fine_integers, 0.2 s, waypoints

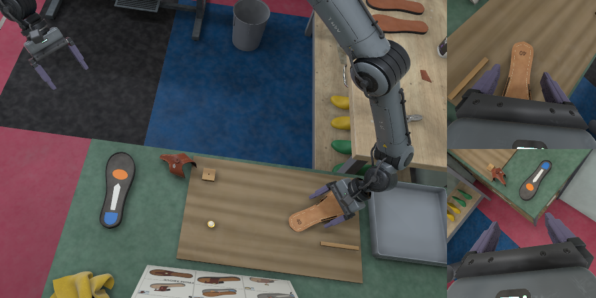R 472 -54 257, -7 62 -78, 100 4 -6, 94. L 93 677 65, 54 -21 -82, -28 -96 6, 85. Base. Camera 607 686 1119, -35 -30 -89, -76 64 8
47195,-5438,25652,-17963,-18232,-5595,9400,9258,67683,6503,28396,-3765,8812,8537,0,0,0

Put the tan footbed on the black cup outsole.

47193,-5445,25655,-17964,-18232,-5594,9400,9310,67698,6010,28415,-3733,8817,7537,-9,10,-1
